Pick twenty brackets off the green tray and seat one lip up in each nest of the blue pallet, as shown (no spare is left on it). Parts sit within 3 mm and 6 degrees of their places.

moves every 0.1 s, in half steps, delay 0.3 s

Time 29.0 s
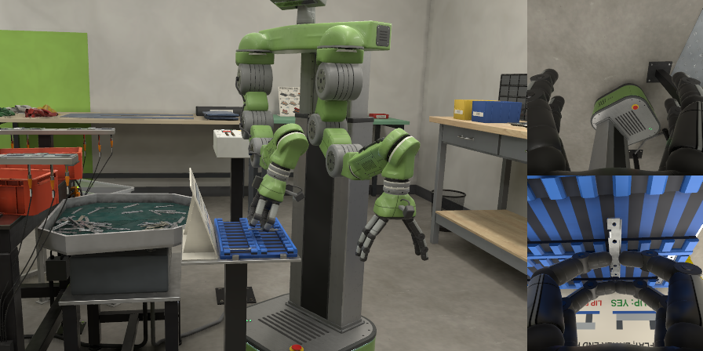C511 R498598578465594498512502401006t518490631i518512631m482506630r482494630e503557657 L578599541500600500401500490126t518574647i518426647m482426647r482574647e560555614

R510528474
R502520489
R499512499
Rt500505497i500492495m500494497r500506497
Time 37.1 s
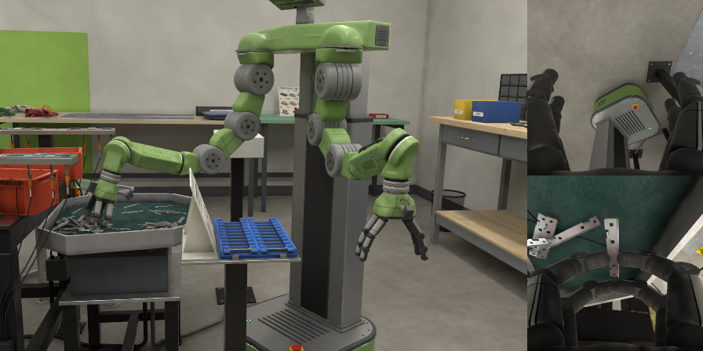C511 R371614641470594482550500414006t518488631i518510631m482506630r482494630e456569690 L578599541500600500401500490126t518574647i518426647m482426647r482574647e560555614

R637488479501516499500t500506496i500491495m500494496r500506496
R635478481500516497500i500490495m500493496r500507496
R631460482500518497500
R630446487500518497500
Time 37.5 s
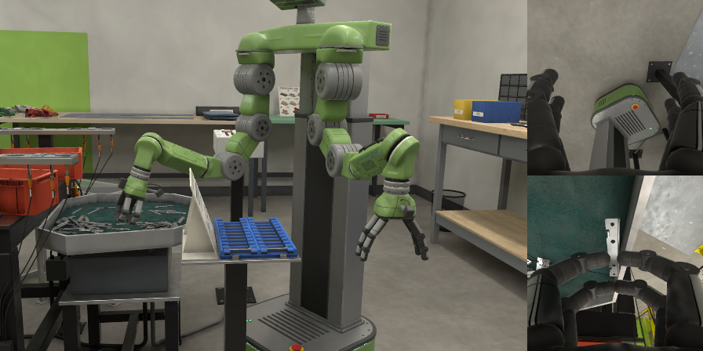C511 R395612638468594486542500409006t518488631i518510631m482506630r482494630e470574693 L578599541500600500401500490126t518574647i518426647m482426647r482574647e560555614

R630448498500518500500t500507496
R632460511501516499500
R635476516500516497500
R638490519500518497500
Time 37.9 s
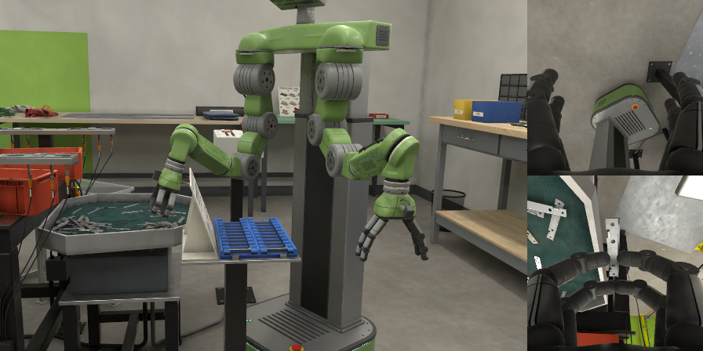C511 R422603634467594489531500405006t518488631i518510631m482506630r482494630e483575698 L578599541500600500401500490126t518574647i518426647m482426647r482574647e560555614

R638498516500516497500
R636496503500514497500
R620494464
R600494421501504499500
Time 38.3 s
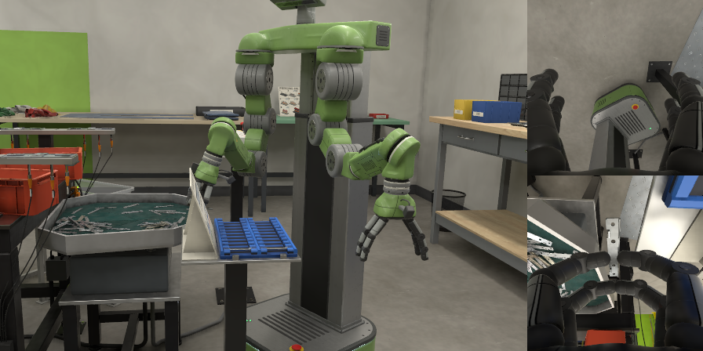C511 R451598637465594493519500402006t518488631i518510632m482506630r482494630e491574707 L578599541500600500401500490126t518574647i518426647m482426647r482574647e560555614

R572496390
R549498374500502497500
R532498366
R525496362
